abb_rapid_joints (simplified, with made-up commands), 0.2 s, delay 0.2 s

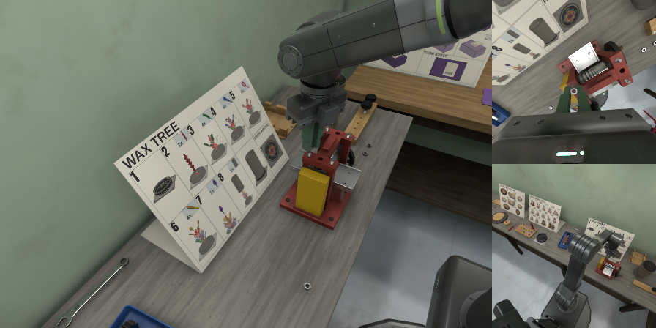R joints 9 28 91 0 62 -161, 496 -132 199, 0 0 -100, -47 -88 0, 12. Torso joints 454. Camera 327 355 626, 42 -59 -69, -84 -54 -5
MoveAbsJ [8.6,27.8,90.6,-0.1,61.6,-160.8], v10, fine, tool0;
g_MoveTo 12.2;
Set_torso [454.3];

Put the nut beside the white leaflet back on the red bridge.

MoveAbsJ [8.5,27.9,90.8,-0.1,61.2,-161.0], v10, fine, tool0;
g_MoveTo 6.7;
